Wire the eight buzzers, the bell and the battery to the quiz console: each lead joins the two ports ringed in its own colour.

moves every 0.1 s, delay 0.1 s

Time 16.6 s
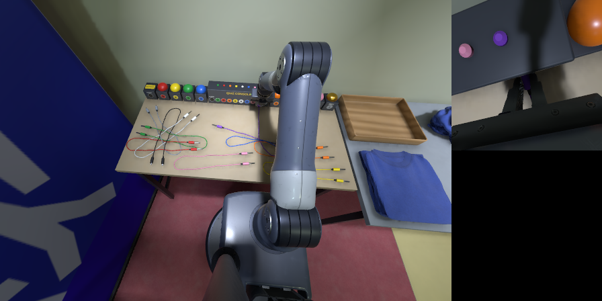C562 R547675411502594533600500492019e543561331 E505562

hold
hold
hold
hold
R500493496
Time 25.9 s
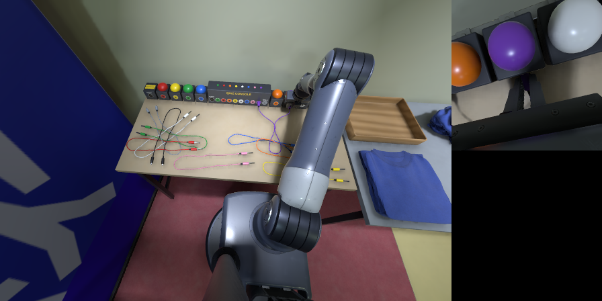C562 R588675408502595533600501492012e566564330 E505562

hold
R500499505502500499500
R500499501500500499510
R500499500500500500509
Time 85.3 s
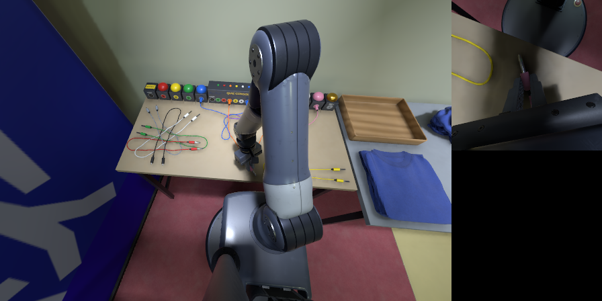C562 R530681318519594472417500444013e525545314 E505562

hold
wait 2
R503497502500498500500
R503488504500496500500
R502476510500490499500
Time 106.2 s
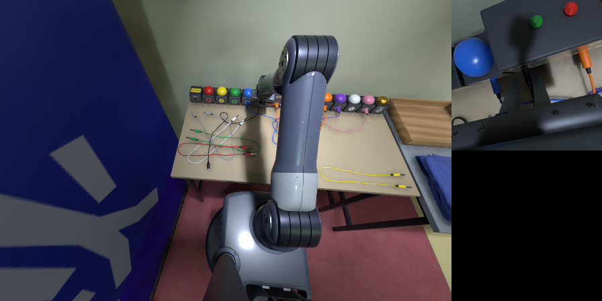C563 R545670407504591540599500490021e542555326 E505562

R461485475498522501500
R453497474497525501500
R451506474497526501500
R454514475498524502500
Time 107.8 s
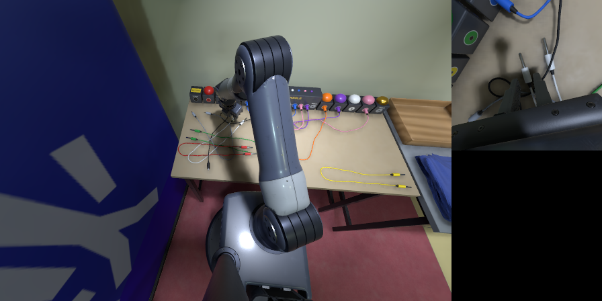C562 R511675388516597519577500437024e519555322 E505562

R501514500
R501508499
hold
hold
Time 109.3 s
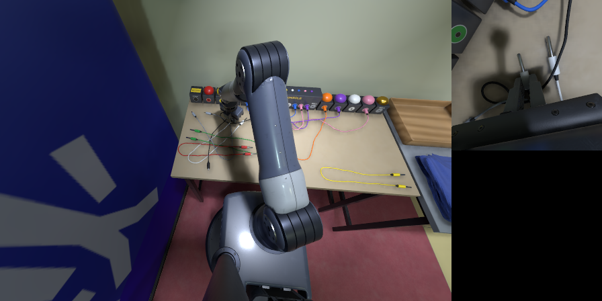C562 R512681388513598517579500438012e520559326 E505562

R505484499500499500500
R515474499501497500500
R526469499501495500500
R539478498501492499500
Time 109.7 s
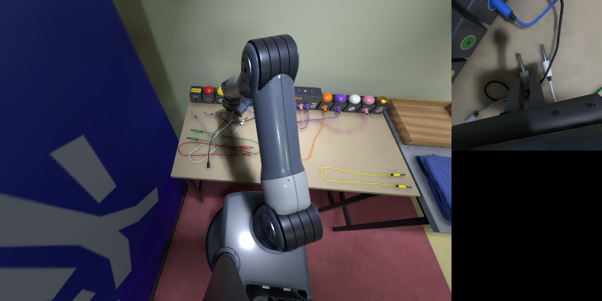C562 R516672388513598518580501441012e522555323 E505562

R550490498502489498500
R556497498503488498500
R557499498503488499500
R559500498503487499500
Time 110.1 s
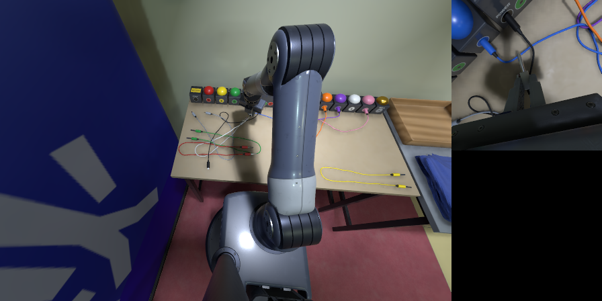C562 R537668387511597523589501454012e534548319 E505562

R560500498503487498500
R560499497503487498500
R560500498503487498500
R562501500503486499500
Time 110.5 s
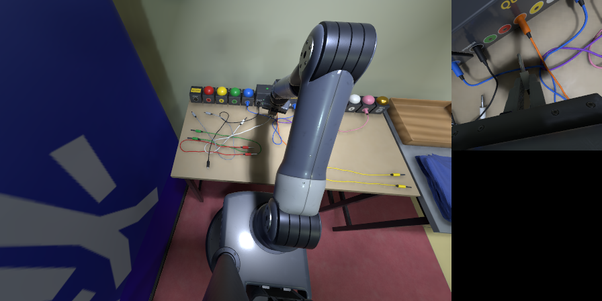C562 R563667387507595529596501472012e548546318 E505562

R559504503503486499500
R545511511502489499500
R529518519502491499500
R513517518
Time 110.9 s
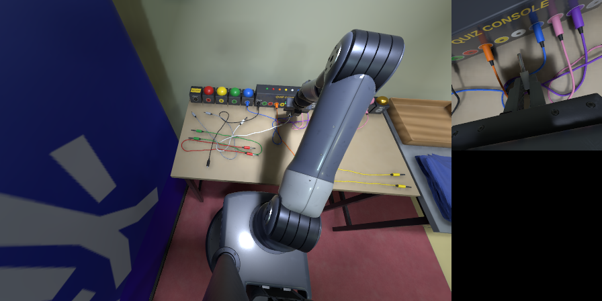C562 R584671390502594533599501490012e563550319 E505562

R504511512501498499500
hold
R500501501
hold
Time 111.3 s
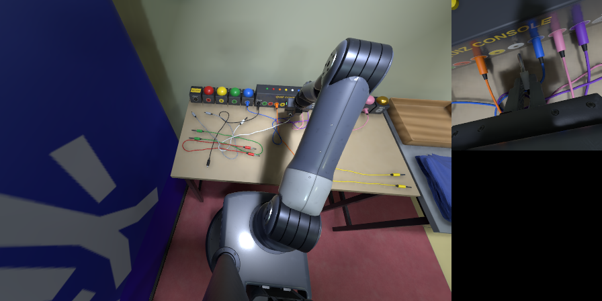C562 R586675395502594534600500493012e566556323 E505562

R500501499
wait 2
R499502502500499500500
R499504506
R500504509
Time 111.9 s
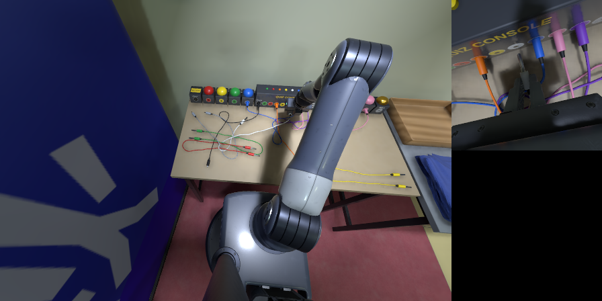C562 R586675395502594534600500493012e566557324 E505562

R501501510
R501500512
R500501512
R501500513501500500500
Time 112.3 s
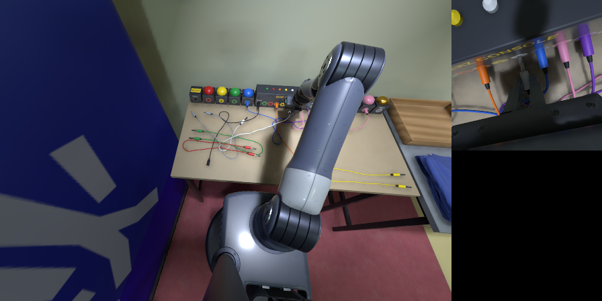C562 R587676400502594534600500494012e566560326 E505562

R501499514502500500500
R501499515
R501499516
R501499518
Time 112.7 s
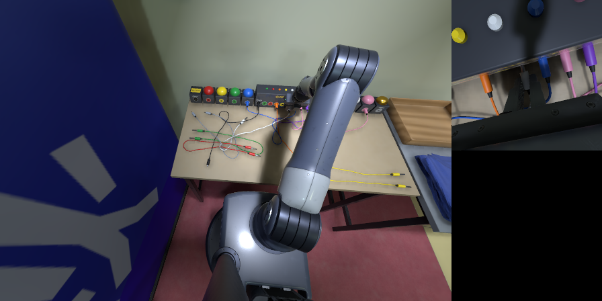C562 R587676404501595533600501493012e566562328 E505562

R501500519
R501500514
hold
hold
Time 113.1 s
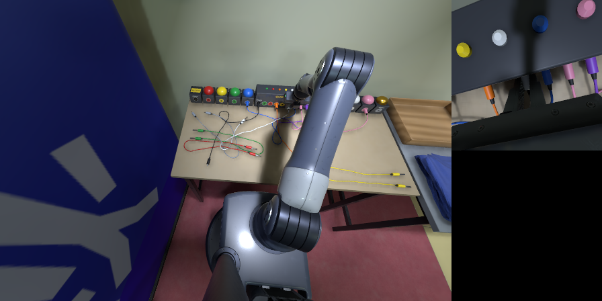C562 R587676407502595532600501493012e566564330 E505562

R500500505503499499500
R500500500501499500510
R500500499500499500500
hold
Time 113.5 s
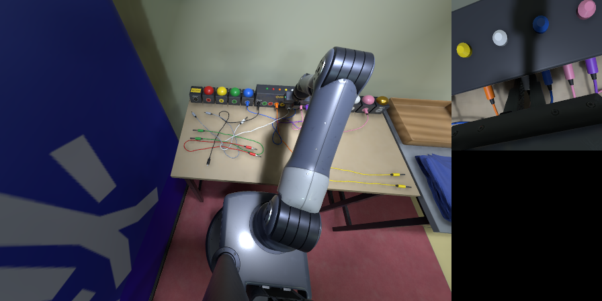C562 R587676406502595531600501494016e566563329 E505562

R499500498501500500500
hold
R500500499
hold
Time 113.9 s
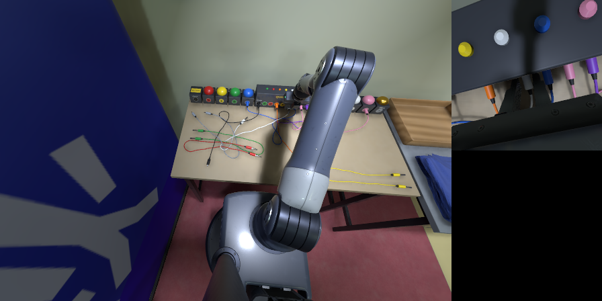C562 R587676406502595532600500494022e566563328 E505562

hold
R500494497
R498486493500498500500
R492478488500495500500
R483475484500491500500
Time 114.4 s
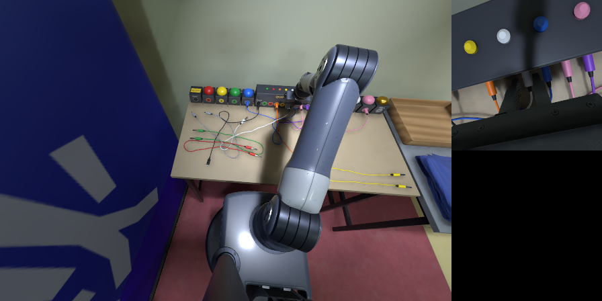C563 R586673405501595532600500495022e565561327 E505562

R468480484500486500500
R456491485500482500500
R451496486500479500500
R449497486500479500503
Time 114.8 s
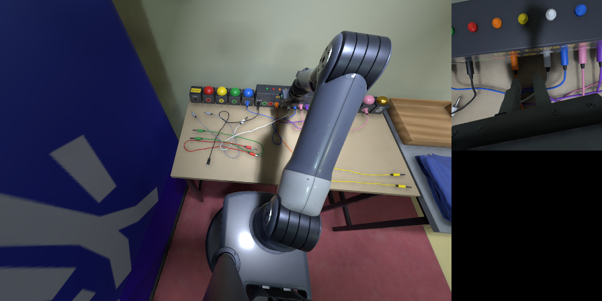C562 R574665398495595532599500515022e559551321 E505562

R447497485500478500500
R445497484500478501500
R444498484500478501500
R444499484501478501500
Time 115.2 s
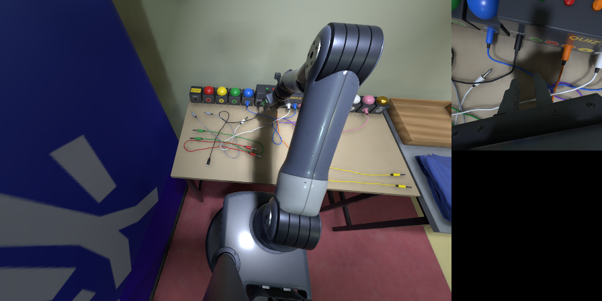C562 R551663392485595529589500546025e551547318 E505562

R442501483501477501500
R442502483500477500500
R442503483500478500500
R441505483500478501500
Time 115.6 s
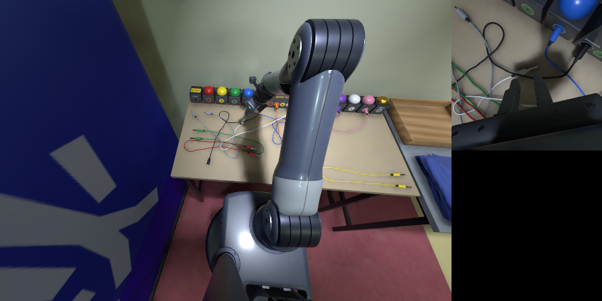C562 R526663385476594523569500573025e541545316 E505562

R442507483500479501500
R441508483500479501500
R442509483500479501500
R443509483500480501500
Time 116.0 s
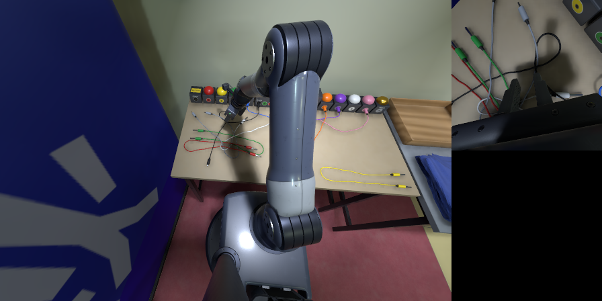C562 R497666377469594513538500593025e526547317 E505562

R446509484500481501500
R451508485500483501500
R464506489500487501500
R477504493500492501500
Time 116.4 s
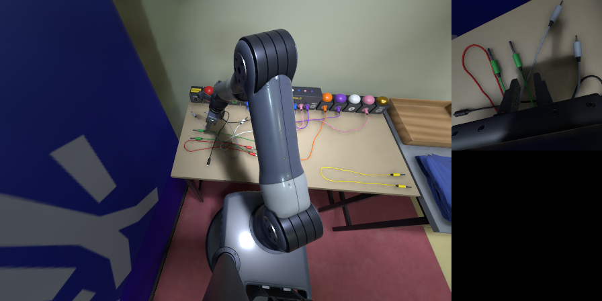C562 R477669371467594504514500599025e517550317 E505562

R490502497500496500500
R497501498
R501500499
hold
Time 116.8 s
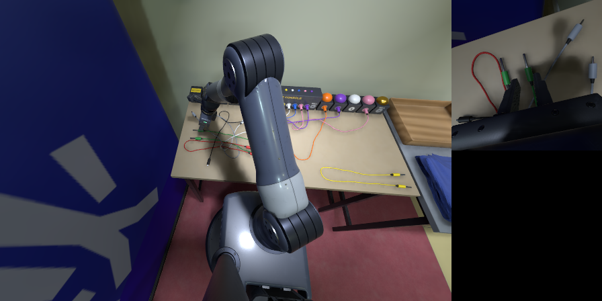C562 R471670369467594501506501600025e513552318 E505562

hold
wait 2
R502500500
hold
hold
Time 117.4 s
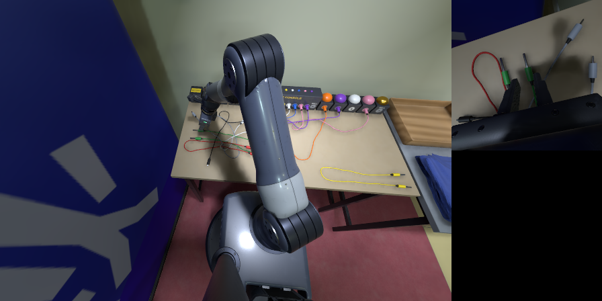C562 R471670369466594501507501600025e513552318 E505562

hold
R498510500500501501500
R496520501
R496525501500501501500
R498523501501501500500
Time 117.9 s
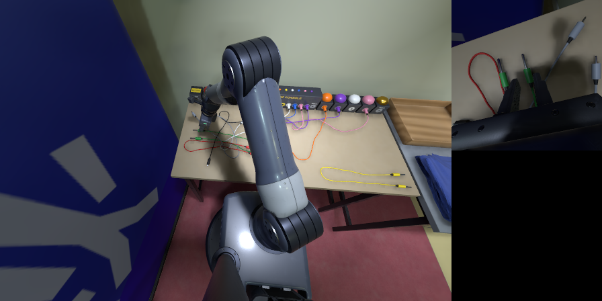C562 R470674370466594502507501600025e512555320 E505562

R500516500501501500500
R500508499
R501503499
hold
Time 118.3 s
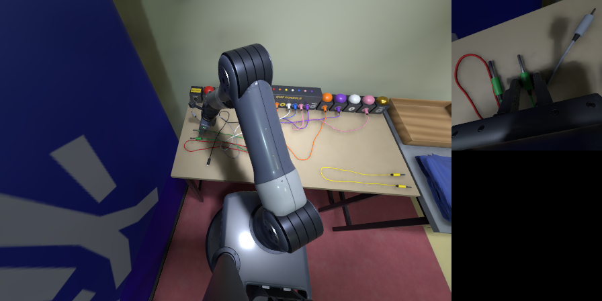C562 R469681370465594503509500600025e510559322 E505562

R501502499500500500475
hold
hold
hold
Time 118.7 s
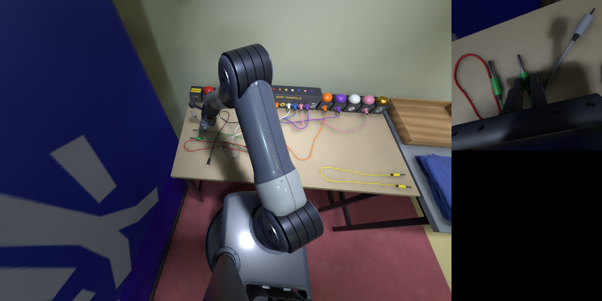C562 R469681371465594503509500600013e510559323 E505562

hold
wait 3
R502494499
R504486500500502500500
R511474504500509500500
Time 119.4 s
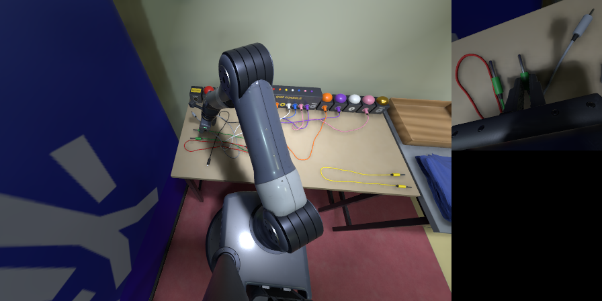C562 R470678371466594503510500600012e511557321 E505562

R519468508500516500500
R529475514500526500500
R536488518499536500500
R539496520500540500500
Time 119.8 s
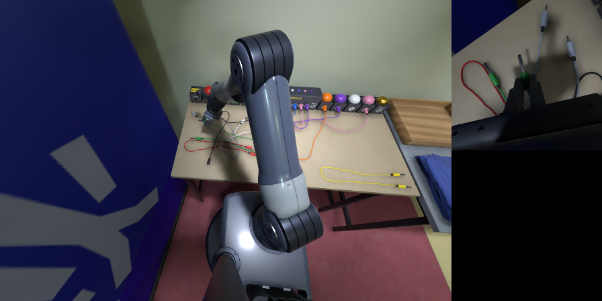C562 R479669375468594513539500592012e517550317 E505562

R540498520500542500500
R540499519500541500500
R542500520500542500500
R541502522500542500500
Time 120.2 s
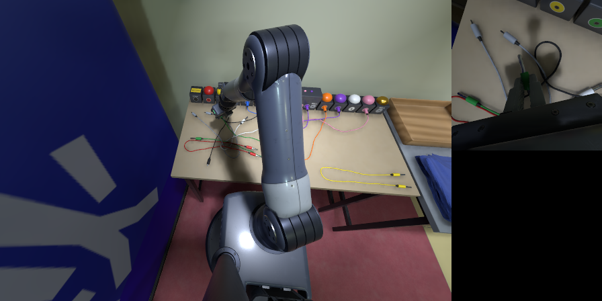C562 R496668384482594529585501552012e522547316 E505562

R537505524500540500500
R529511527500533500500
R519517527500523499500
R510516521500513500500
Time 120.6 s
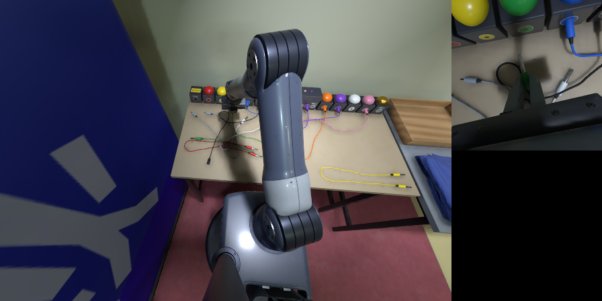C562 R510671395499594534600501502012e524551321 E505562

R504511512500506500500
R501504504
R500501500500501500500
hold
